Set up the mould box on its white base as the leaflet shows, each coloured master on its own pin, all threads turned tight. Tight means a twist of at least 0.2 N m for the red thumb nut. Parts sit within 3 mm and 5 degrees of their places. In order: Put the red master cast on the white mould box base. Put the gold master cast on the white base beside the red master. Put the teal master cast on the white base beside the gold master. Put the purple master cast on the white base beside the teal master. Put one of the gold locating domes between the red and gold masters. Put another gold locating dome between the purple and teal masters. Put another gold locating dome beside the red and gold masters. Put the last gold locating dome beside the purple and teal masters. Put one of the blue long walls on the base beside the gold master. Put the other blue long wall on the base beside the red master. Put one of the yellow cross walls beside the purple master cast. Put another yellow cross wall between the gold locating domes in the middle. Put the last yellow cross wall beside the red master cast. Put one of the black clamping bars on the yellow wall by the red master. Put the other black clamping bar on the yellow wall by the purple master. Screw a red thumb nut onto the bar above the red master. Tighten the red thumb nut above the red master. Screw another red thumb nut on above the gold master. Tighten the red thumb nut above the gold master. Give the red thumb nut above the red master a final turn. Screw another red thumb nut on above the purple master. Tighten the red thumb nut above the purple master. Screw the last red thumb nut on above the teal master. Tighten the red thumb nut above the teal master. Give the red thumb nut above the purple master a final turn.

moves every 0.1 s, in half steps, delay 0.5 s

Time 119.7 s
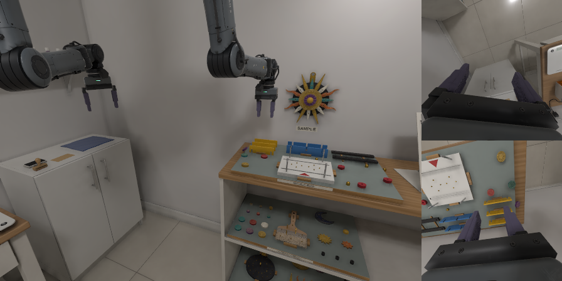C520 R561559492500600500410500543050e510497418 L381539475500600500417500444094e383499386

E481501
E453502
E420503
E390504
E369504
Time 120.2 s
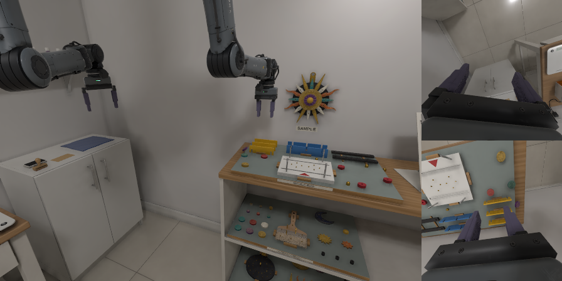C520 R561559492500600500410500543050e509497418 L382539475500600500417500444094e383499386

E360504
E365504
E383504
E412503
E448502
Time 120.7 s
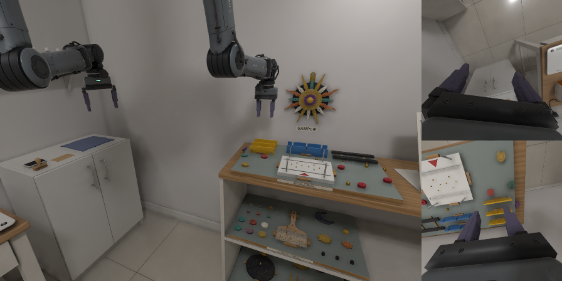C520 R561559492500600500410500543050e509497418 L382539475500600500417500444094e383499386

hold
hold
hold
hold
hold
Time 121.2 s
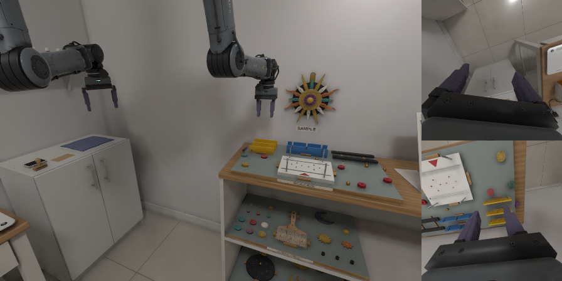C520 R561559492500600500410500543050e509497418 L382539475500600500417500444094e383499386

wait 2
R500506500e500506500 L500506500e500506500
R500518500e500518500 L500518500e500518500
R500530500e500530500 L500530500e500530500
R500538500e500538500 L500538500e500538500
R500546500e500540500 L500546500e499540498
R500550500e500540500 L500550500e497540499
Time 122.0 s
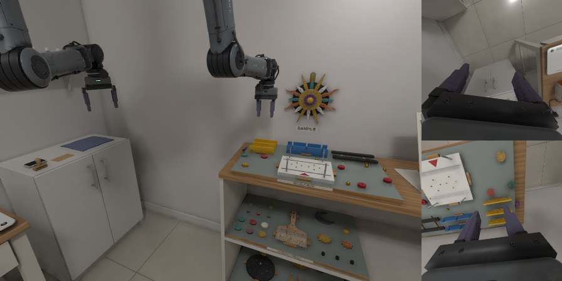C520 R561559492500600500410500543050e509497418 L382539475500600500417500444094e383499386

R500544500e500540500 L500544500e499540498
R500538500e500540500 L500540500e500540500
R500538500e502540499 L500538500e500540500
R500540500e500540500 L500540500e500540500
R502542499e500540500 L500540500e500540500
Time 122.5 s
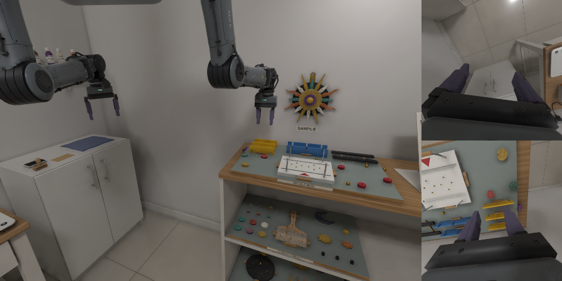C520 R561570492500600500410500543050e509506419 L382550475500600500417500444094e382507386

R500538500e500540500 L500538500e500540500
R500536500e500540500 L500538500e500540500
R500540500e500540500 L500540500e500540500
R500540500e500540500 L500540500e500540500
R500538500e500540500 L500538500e500540500
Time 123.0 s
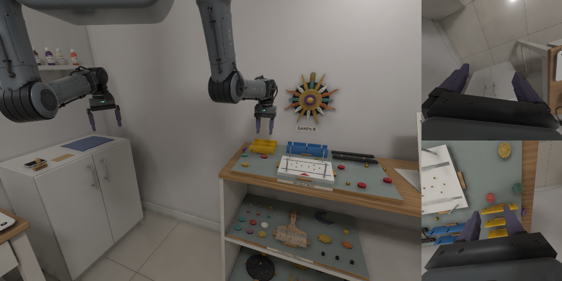C520 R562581492500600500410500543050e510517419 L382562475500600500417500444094e382518386

R500540500e500540500 L500538500e500540500
R500540500e500540500 L500538500e502540499
R500536500e500540500 L500536500e503540501
R500526500e499540498 L500528500e504540502
R500516500e499526498 L500516500e503526501
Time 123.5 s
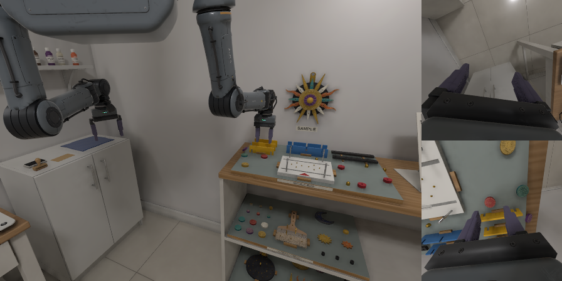C520 R561592492500600500410500543050e510528419 L382573475500600500417500444094e382529386

hold
hold
hold
hold
R503514501
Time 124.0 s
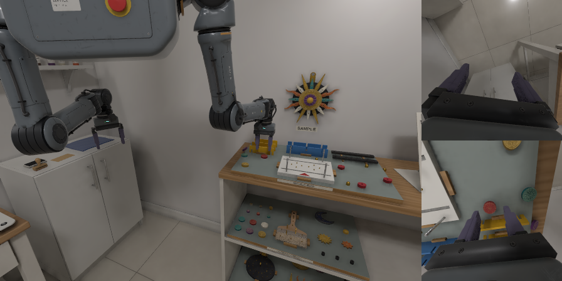C520 R561602492500600500410500543050e509540418 L382582475500600500417500444094e383542386

R506528499
R508536498500502500500
R506536499
R503528501
R500518500
R500510500
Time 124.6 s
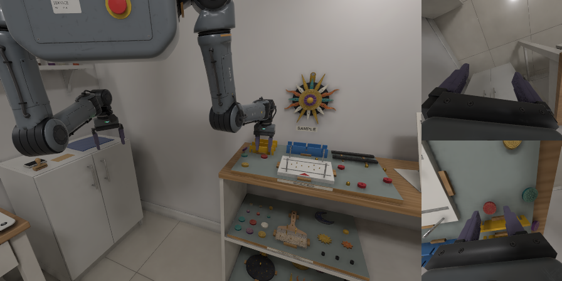C520 R562603492500600500410500543050e510540419 L382582475500600500417500444094e383541386

R500504500
hold
R500500500500500500460
R500500500500500500460
R500500500500500500460
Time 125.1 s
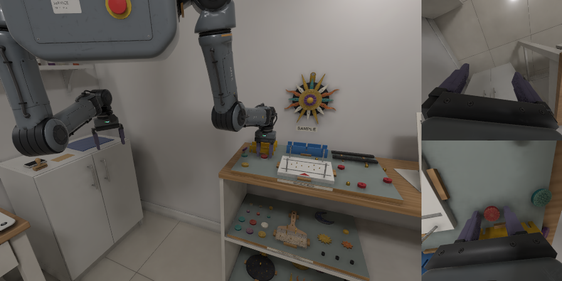C520 R563611492500600500410500544050e511540420 L382582475500600500417500444094e383541386

R500500500500500500460
R500500500500500500467
hold
R500498500
R504484495
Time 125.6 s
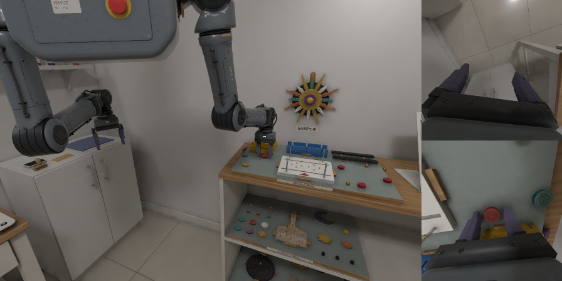C520 R563611492500600500410500544033e511540420 L382582475500600500417500444094e383541386

R513472487
R537474464
R562484440
R575488427
R577488426
R576490429
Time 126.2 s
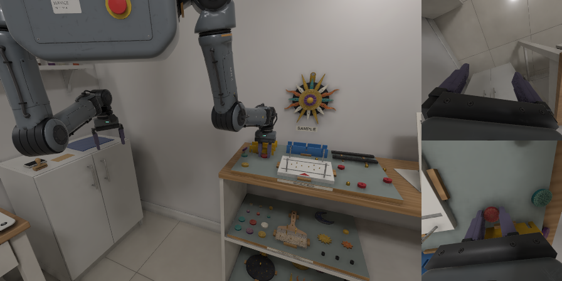C520 R563610492500600500410500544033e511540419 L382582475500600500417500444094e383541386

R573492431
R556492446
R535494465
R514498485
hold
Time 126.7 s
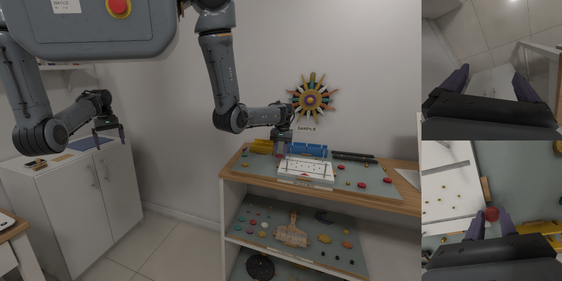C520 R579605476499600500410499544033e513540416 L382582475500600500417500444094e383541386

hold
R501500502
R501502502
R501508502
R503514501
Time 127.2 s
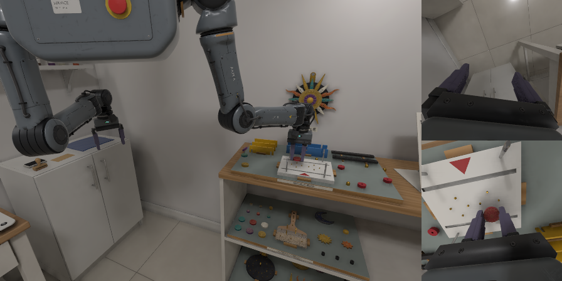C520 R592603463500600500410500544033e517539414 L382582475500600500417500444094e383541386

R502516499501500497500
R502514499
R499514498
R501510502
R501506502
hold
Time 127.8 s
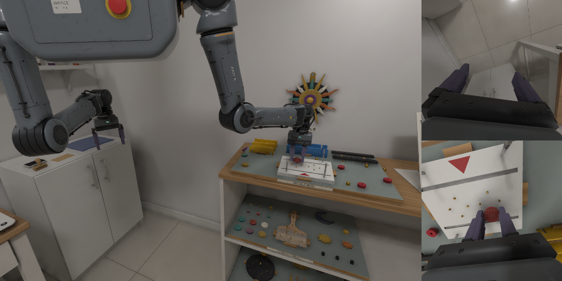C520 R592605463500600500410500544033e518539414 L382582475500600500417500444094e383541386

hold
R500500500500500500500
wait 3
R500500500500500500510
R500500500500500500507
hold
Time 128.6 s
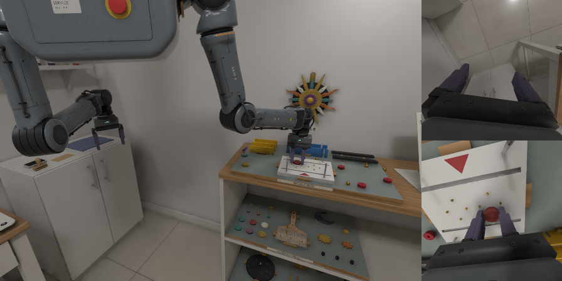C520 R593608463500600500410500544033e518539414 L382582475500600500417500444094e383541386

hold
R500494500
R500480500
R488468503
R457464507
R426470509500500500510
R404486511
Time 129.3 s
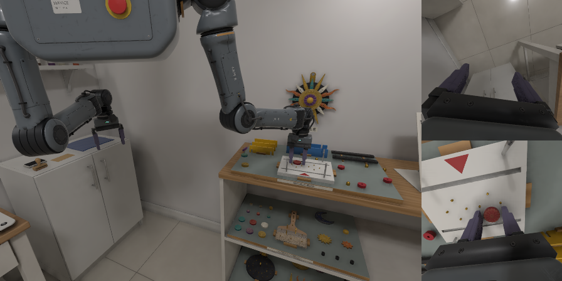C520 R592607463500600500410500544043e518539414 L382582475500600500417500444094e383541386

R397498510
R395502511
R395502511
R393502512
R396504513
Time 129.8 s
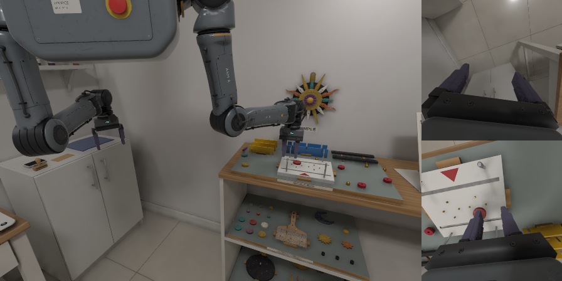C520 R581599465501600500410501544040e510541412 L382582475500600500417500444094e383541386

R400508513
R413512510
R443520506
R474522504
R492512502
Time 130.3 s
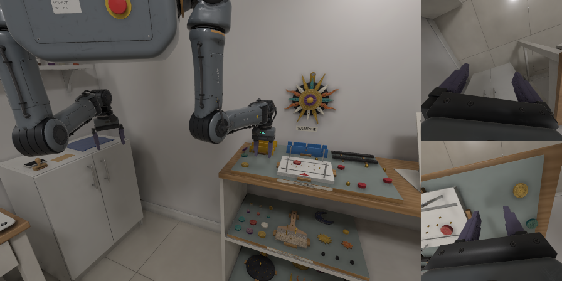C520 R552599469501600500410501544050e495542400 L382582475500600500417500444094e383541386

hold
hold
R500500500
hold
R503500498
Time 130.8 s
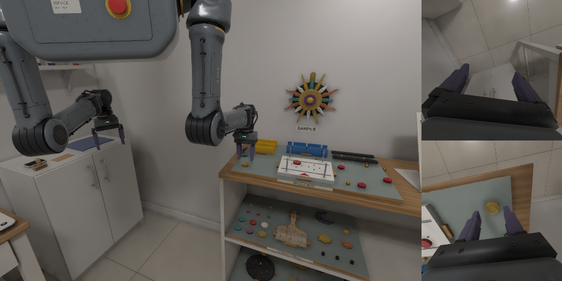C520 R535604471501600500410501544050e493541391 L382582475500600500417500444094e383541386

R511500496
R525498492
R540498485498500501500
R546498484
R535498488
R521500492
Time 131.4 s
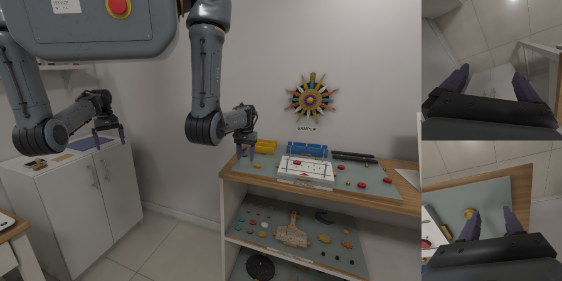C520 R535604471501600500410500544050e492541391 L382582475500600500417500444094e383541386

hold
hold
hold
R506510499
R512522497
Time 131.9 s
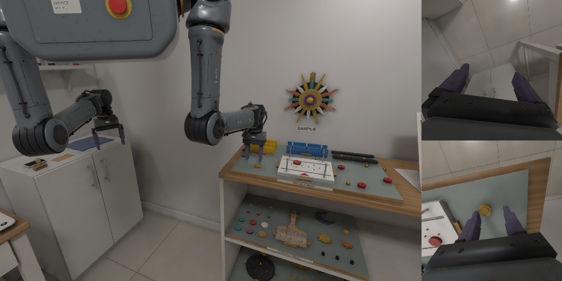C520 R545603467500600500410500544050e492541395 L382582475500600500417500444094e383541386

R512528497
R511528498
R506524499502500499500
R502516499
R499508498
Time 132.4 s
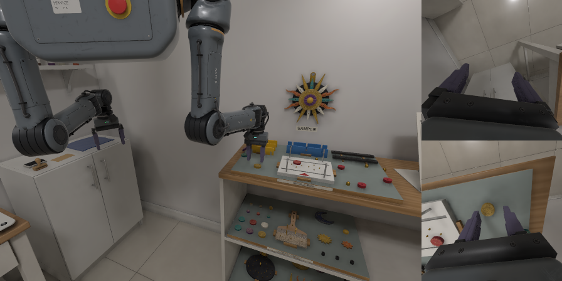C520 R546604467500600499410500544050e492541395 L382582475500600500417500444094e383541386

R500502500
R500500500500500500460
R500500500500500500460
R500500500500500500460
R500500500500500500460
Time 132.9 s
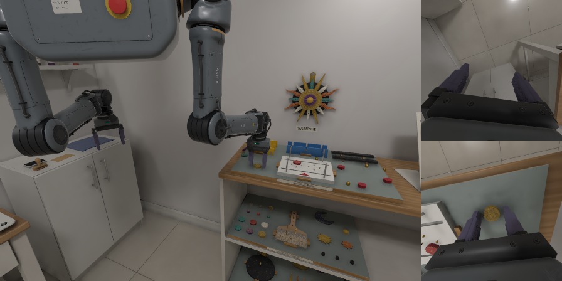C520 R548611466500600500410500544050e494541396 L382582475500600500417500444094e383541386

R500500500500500500467
hold
R500498500
R506484499
R518470494
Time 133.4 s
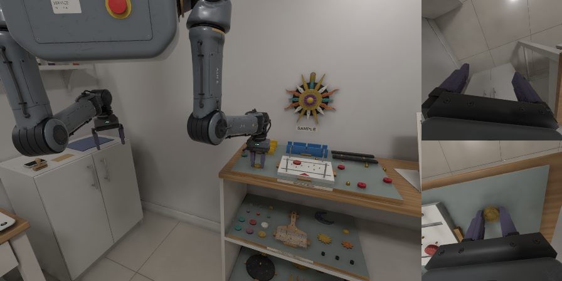C520 R548611466500600500410500544033e494541396 L382582475500600500417500444094e383541386

R549474485
R582482474
R601486470
R604488468
R602490467
R595492469
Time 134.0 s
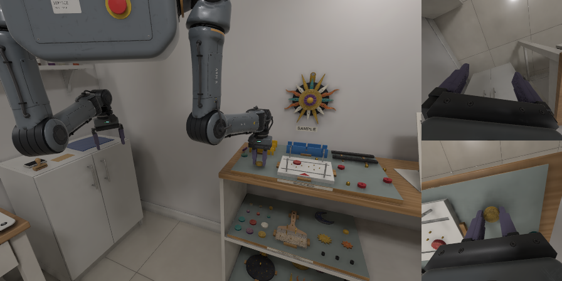C520 R551607465500600500410500544033e493541396 L382582475500600500417500444094e383541386

R572492476
R546494484
R521498492
R506500499
hold
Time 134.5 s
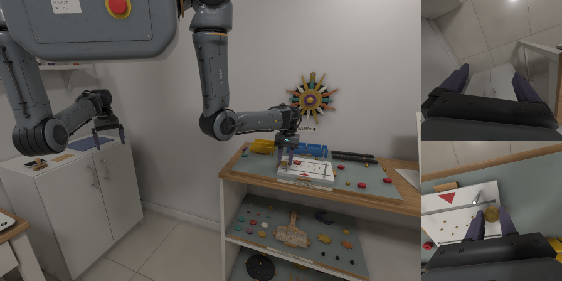C520 R579604456500600500410500544033e502542406 L382582475500600500417500444094e383541386

hold
R500508500
R500514500
R500516500
R500514500
R500512500
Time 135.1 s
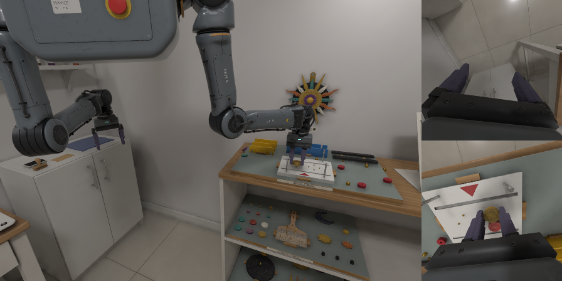C520 R588603453500600500410500544033e509541409 L382582475500600500417500444094e383541386

R500510500
R500506500
hold
hold
R500500500
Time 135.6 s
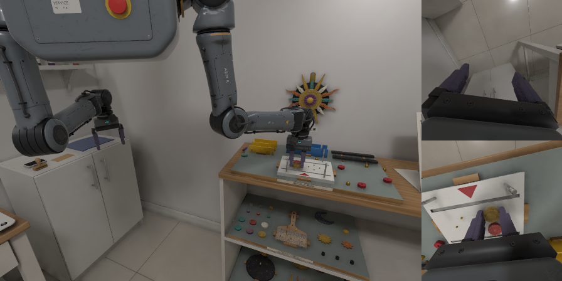C520 R588606453500600500410500544033e510541409 L382582475500600500417500444094e383541386

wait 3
R500500500500500500510
R500500500500500500507
hold
hold
R500494500
R500482500
R491470508501500502500
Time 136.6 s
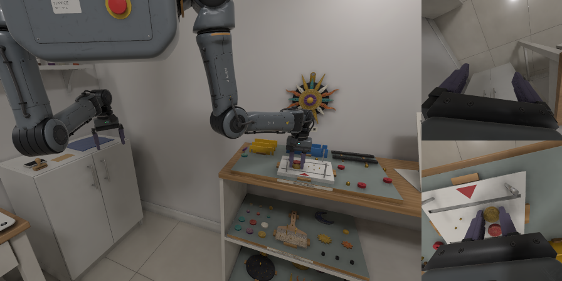C520 R588607453500600500410500544033e510541408 L382582475500600500417500444094e383541386

R470462527
R449466547500500500510
R434484560
R428496566
R424500568
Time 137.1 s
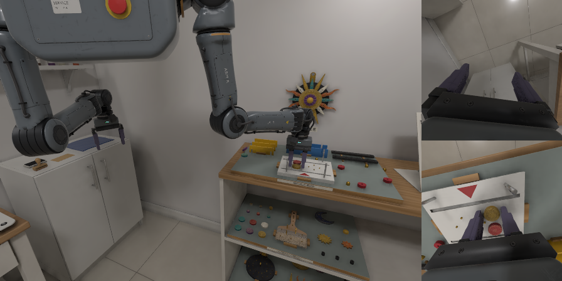C520 R588606453500600500410500544040e510541409 L382582475500600500417500444094e383541386

R424500568
R424502568
R425500570
R427500569
R427500569
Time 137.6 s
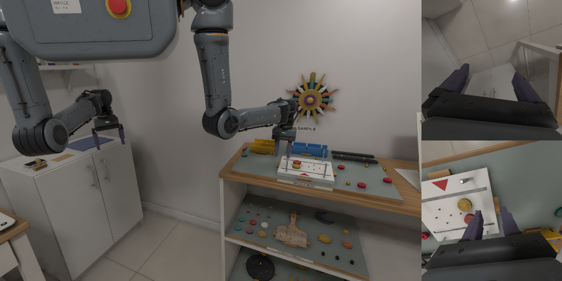C520 R573599466500600500410500544040e504542409 L382582475500600500417500444094e383541386

R428506566
R438514556
R461520537
R482520517
hold
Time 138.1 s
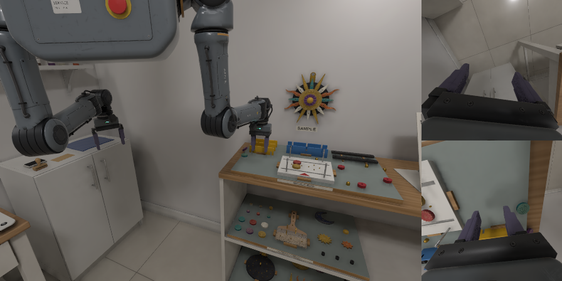C520 R553599486500600500410500544050e503542410 L382582475500600500417500444094e383541386

R498502501
hold
hold
R498512501
R498524501
